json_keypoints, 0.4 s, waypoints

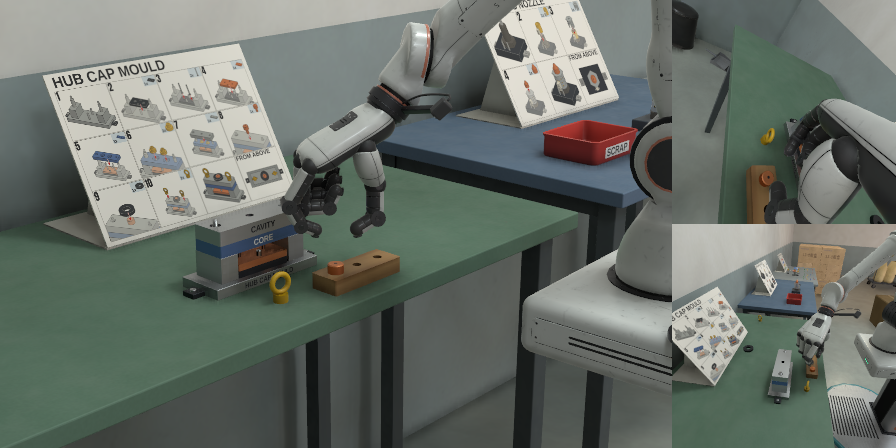R 472 232 79, 2 5 -100, 54 84 5, 26, tips 23 31 158, 24 95 157, 9 62 105, -14 57 95, -30 55 84. Base. Camera -550 1365 608, 63 -71 -32, -75 -67 -1
{"arm": {"points": [470.2, 226.0, 199.3, 460.0, 212.5, 78.3, 484.6, 251.1, 80.6], "thumb": [22.7, 31.2, 158.2], "index": [24.0, 94.7, 156.7], "middle": [8.7, 61.9, 105.4], "ring": [-14.2, 57.1, 94.5], "little": [-30.1, 55.3, 84.5]}, "base": [0.0, 0.0, 0.000]}

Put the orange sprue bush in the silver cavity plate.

{"arm": {"points": [469.6, 225.6, 199.1, 461.3, 214.8, 78.3, 482.2, 247.6, 80.2], "thumb": [23.4, 37.4, 154.4], "index": [24.3, 92.4, 156.5], "middle": [8.7, 61.9, 106.1], "ring": [-14.2, 57.1, 93.4], "little": [-29.7, 55.4, 84.7]}, "base": [-0.1, -0.1, 0.000]}
